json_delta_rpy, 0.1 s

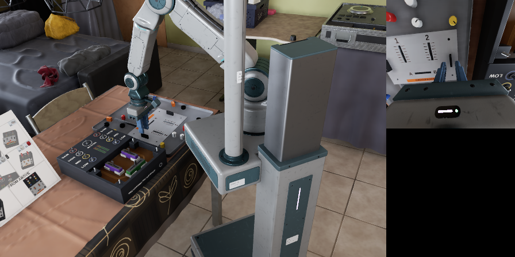R 384 322 64, 2 1 -100, -63 78 0, 22. Base. Camera -800 527 842, 78 -28 -56, -37 -93 -6

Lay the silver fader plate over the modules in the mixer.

{"arm": {"position": {"x": 0.0, "y": 0.4, "z": -7.3}, "rotation": {"roll": 0.1, "pitch": -0.6, "yaw": 0.0}}}
